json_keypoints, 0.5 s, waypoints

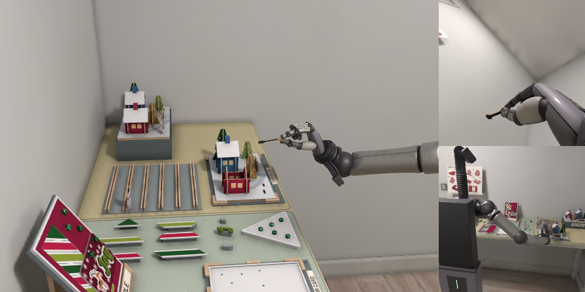R 382 -535 170, 99 10 -1, 1 1 100, 0, tips 13 34 104, 14 46 105, 5 37 57, -8 35 52. Base. Camera 646 424 614, -9 -90 -43, -100 10 1
{"arm": {"points": [262.5, -547.6, 170.8, 381.8, -535.5, 159.7, 382.0, -535.4, 179.7], "thumb": [12.9, 34.1, 104.5], "index": [14.1, 46.3, 105.3], "middle": [5.1, 36.6, 57.5], "ring": [-8.4, 34.9, 51.6]}, "base": [0.0, 0.0, 0.000]}

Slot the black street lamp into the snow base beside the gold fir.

{"arm": {"points": [295.7, -557.1, 210.2, 388.4, -556.2, 133.3, 400.1, -556.0, 150.1], "thumb": [13.6, 37.9, 103.4], "index": [14.6, 42.6, 104.2], "middle": [5.0, 36.5, 57.3], "ring": [-8.4, 34.9, 51.5]}, "base": [0.0, 0.2, 0.000]}
